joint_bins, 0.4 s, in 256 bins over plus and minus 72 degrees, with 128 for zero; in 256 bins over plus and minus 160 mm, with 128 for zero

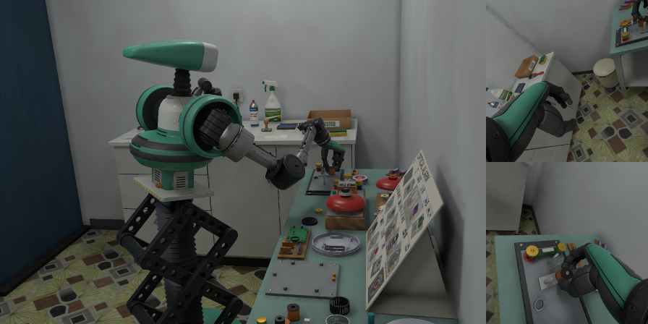R joints 54 15 -41 81 20 -78 37, 636 -70 46, -1 5 -100, 100 1 -1, 20, tips 15 29 124, 24 64 125, 6 65 125, -10 43 56, -22 42 51. L joints 15 49 23 127 57 -100 11, 431 365 192, 0 1 -100, -100 9 0, 30, tips 15 -24 125, 24 -69 126, 6 -69 125, -10 -41 66, -21 -39 59. Torso joints 238. Base. Camera -628 -1562 648, 48 83 -28, 86 -51 -7

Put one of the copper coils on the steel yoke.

128 128 128 128 128 129 128 62 127 118 131 129 133 129 128 134 130 128 128 128 128 128 128 128 128 128 128 128 128 128 80 128 128 128 128 128 128 128 128 128 128 128 128 128 128 128 128 128 128 128
